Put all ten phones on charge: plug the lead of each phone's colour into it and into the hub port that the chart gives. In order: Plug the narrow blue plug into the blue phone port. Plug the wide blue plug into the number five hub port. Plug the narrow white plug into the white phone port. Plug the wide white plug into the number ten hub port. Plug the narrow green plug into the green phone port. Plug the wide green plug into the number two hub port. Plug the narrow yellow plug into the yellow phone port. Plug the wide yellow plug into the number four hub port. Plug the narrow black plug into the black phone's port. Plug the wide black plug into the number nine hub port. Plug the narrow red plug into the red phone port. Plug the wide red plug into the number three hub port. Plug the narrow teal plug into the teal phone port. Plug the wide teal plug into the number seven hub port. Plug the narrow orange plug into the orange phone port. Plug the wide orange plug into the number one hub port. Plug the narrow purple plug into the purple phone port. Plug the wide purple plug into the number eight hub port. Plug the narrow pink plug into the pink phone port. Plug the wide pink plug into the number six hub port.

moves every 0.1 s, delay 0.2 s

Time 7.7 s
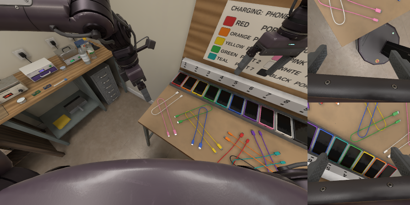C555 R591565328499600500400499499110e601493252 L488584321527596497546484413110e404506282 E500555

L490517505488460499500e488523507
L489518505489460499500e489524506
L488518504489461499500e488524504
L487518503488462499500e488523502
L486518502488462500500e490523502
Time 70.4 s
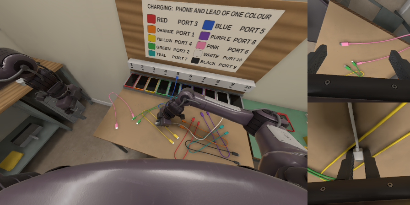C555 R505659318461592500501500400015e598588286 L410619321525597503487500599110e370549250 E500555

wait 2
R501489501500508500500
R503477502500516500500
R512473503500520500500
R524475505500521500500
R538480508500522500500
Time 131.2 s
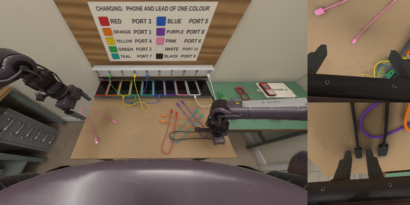C555 R591658294539592498504501600024e618547278 L410619321525597503487500599110e369549249 E500555

hold
hold
R501501499500500500476
hold
hold
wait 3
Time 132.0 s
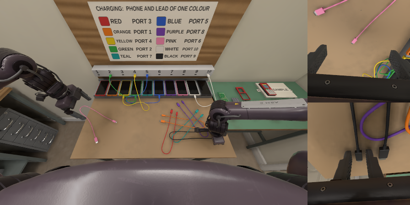C555 R591659294539592498503500600024e618548279 L410619321525597503487500599110e369549250 E500555

hold
hold
hold
hold
hold
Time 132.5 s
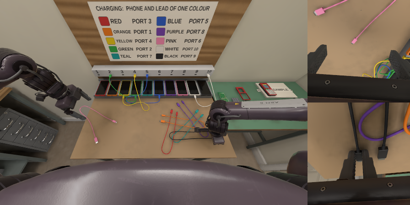C555 R591659294539592499503500600011e618548278 L410619321525597503487500599110e369549249 E500555

hold
R501489497500509500500
R500475496500518500500
R498467496500524499500
R494464494499530497500e492479508
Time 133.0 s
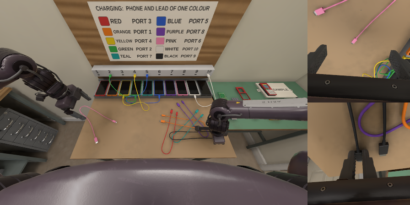C555 R591656293538592495513500599011e618547278 L410619321525597503487500599110e369549249 E500555

R488463493498534496500e483468517
R483463493497536496500e482464515
R478463493496538496500e483467511
R474463493495538496500e484472508
R469463495494538497500e487477505
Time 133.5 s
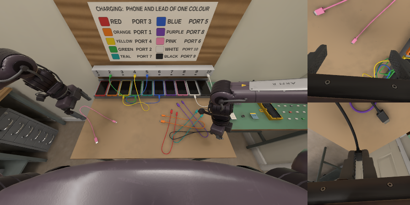C555 R585636290532590470568500573011e614534280 L410619321525597503487500599110e369549249 E500555

R465463497494538498500e489477501
R462463500494538499500e487473498
R459463503494538499500e493480495
R457461503494537500500e503494492
R456460501494536501500
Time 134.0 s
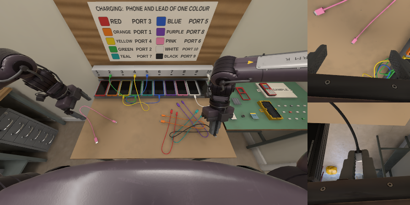C555 R565616289505584446600500509011e608520281 L410619321525597503487500599110e369549249 E500555

R455459499494535503500
R455458498494534504500
R456456497494532504500
R456455496494532505500
R457454498494532506500
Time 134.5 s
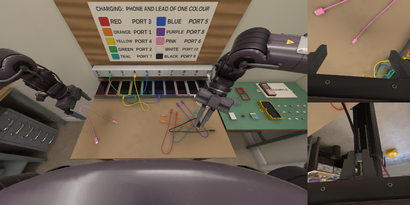C555 R540593290466578447584500445011e615523272 L410619321525597503487500599110e369549249 E500555

R458452502495533507500
R460450507497534508500
R463449511497534509500
R466448516498535510500
R470446519499535510500e501495491
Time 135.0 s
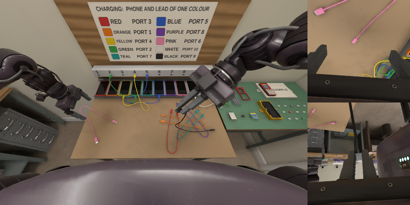C555 R517567291432568474536500407011e625534259 L410619321525597503487500599110e369549250 E500555

R476443522500536510500
R482442523502536509500
R489443520503532508500
R495445517503526507500
R499451511502518505500e487472502
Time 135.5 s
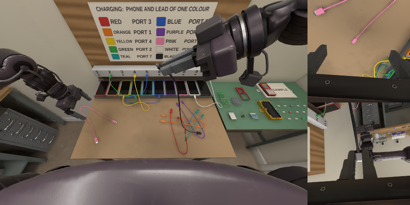C555 R504537303421556525470500405011e625530256 L410619321525597503487500599110e369549250 E500555

R501457506501511503500
R501462502501505501500
R501467500
R501472499
R501476499
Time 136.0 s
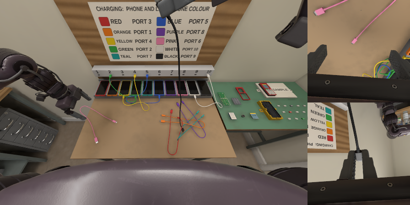C555 R503512308427550546447500415011e619516258 L410619321525597503487500599110e369549250 E500555

R501485498
hold
hold
hold
hold
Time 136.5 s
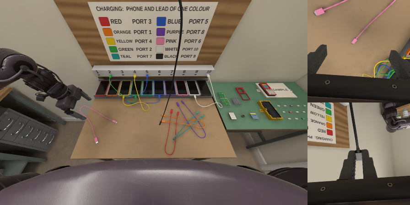C555 R503504308427550546447500415011e616511258 L410619321525597503487500599110e369549250 E500555

hold
R502500499
hold
hold
hold
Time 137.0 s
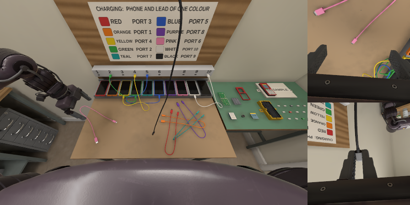C555 R503504308427550546447500415011e616512258 L410619321525597503487500599110e369549250 E500555

hold
hold
hold
hold
hold
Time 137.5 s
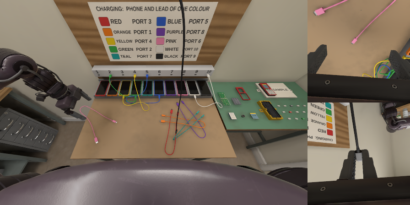C555 R503504308427550546447500415011e616512258 L410619321525597503487500599110e369549250 E500555

hold
hold
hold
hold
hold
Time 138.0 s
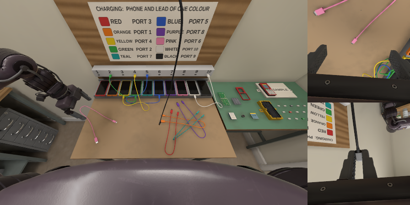C555 R503504308427550546447500415011e616512258 L410619321525597503487500599110e369549250 E500555

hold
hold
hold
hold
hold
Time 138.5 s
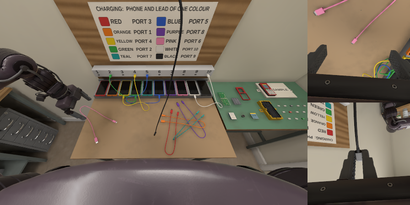C555 R503504308427550546447500415011e616512258 L410619321525597503487500599110e369549250 E500555

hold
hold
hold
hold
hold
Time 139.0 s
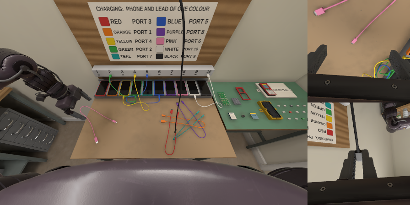C555 R503504308427550546447500415011e616512258 L410619321525597503487500599110e369549250 E500555

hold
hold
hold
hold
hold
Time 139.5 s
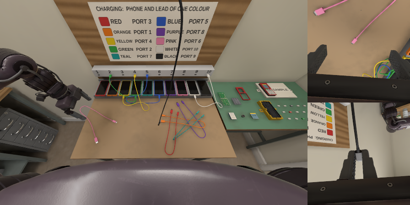C555 R503504308427550546447500415011e616512258 L410619321525597503487500599110e369549250 E500555

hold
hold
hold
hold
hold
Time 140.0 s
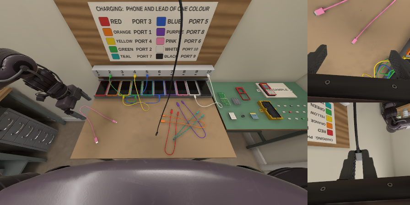C555 R503504308427550546447500415011e616512258 L410619321525597503487500599110e369549250 E500555

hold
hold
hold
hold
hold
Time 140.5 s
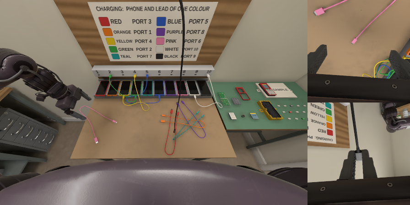C555 R503504308427550546447500415011e616512258 L410619321525597503487500599110e369549250 E500555

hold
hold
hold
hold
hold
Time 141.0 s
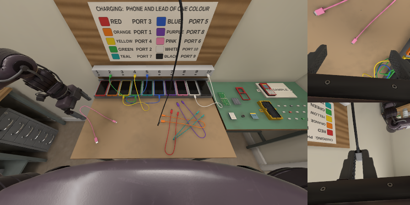C555 R503504308427550546447500415011e616512258 L410619321525597503487500599110e369549250 E500555

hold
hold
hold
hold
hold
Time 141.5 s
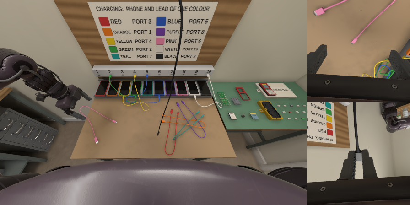C555 R503504308427550546447500415011e616512258 L410619321525597503487500599110e369549250 E500555

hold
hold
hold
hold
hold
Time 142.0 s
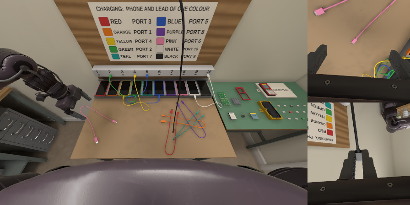C555 R503504308427550546447500415011e616512258 L410619321525597503487500599110e369549250 E500555

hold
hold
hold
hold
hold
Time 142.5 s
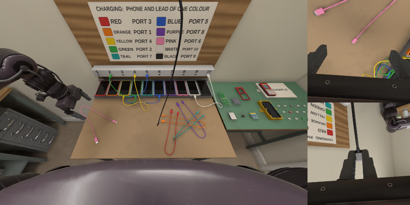C555 R503504308427550546447500415011e616512258 L410619321525597503487500599110e369549250 E500555

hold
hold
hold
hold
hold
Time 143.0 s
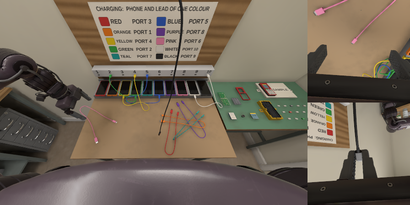C555 R503504308427550546447500415011e616512258 L410619321525597503487500599110e369549250 E500555

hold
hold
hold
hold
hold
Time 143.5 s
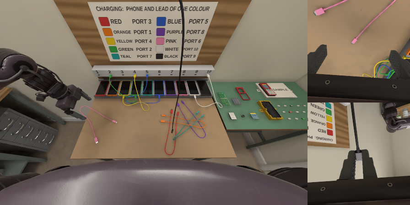C555 R503504308427550546447500415011e616512258 L410619321525597503487500599110e369549250 E500555

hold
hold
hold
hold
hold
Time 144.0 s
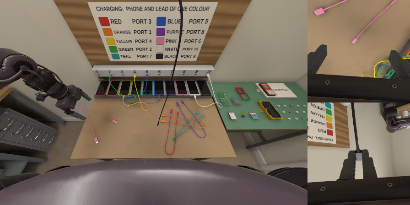C555 R503504308427550546447500415011e616512258 L410619321525597503487500599110e369549250 E500555

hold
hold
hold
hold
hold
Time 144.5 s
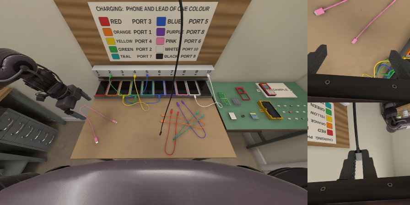C555 R503504308427550546447500415011e616512258 L410619321525597503487500599110e369549250 E500555

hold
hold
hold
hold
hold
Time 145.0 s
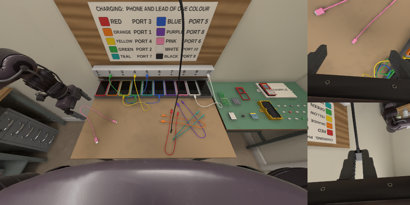C555 R503504308427550546447500415011e616512258 L410619321525597503487500599110e369549250 E500555

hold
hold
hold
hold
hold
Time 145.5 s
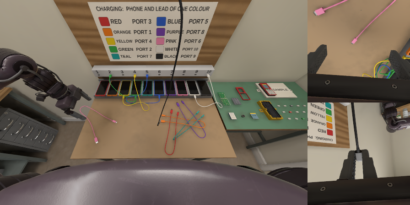C555 R503504308427550546447500415011e616512258 L410619321525597503487500599110e369549250 E500555

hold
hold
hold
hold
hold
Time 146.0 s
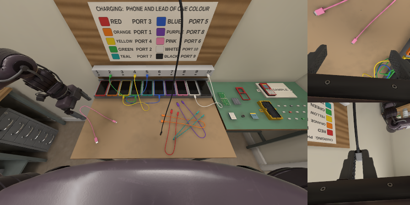C555 R503504308427550546447500415011e616512258 L410619321525597503487500599110e369549250 E500555

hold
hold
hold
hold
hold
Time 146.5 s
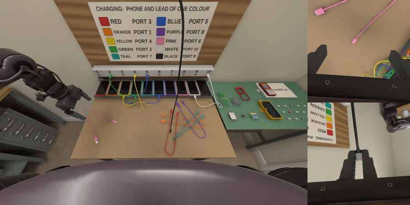C555 R503504308427550546447500415011e616512258 L410619321525597503487500599110e369549250 E500555

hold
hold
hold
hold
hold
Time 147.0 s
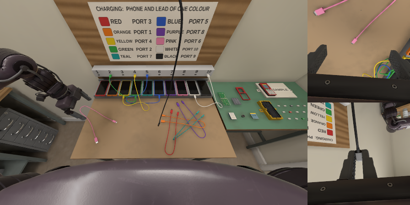C555 R503504308427550546447500415011e616512258 L410619321525597503487500599110e369549250 E500555

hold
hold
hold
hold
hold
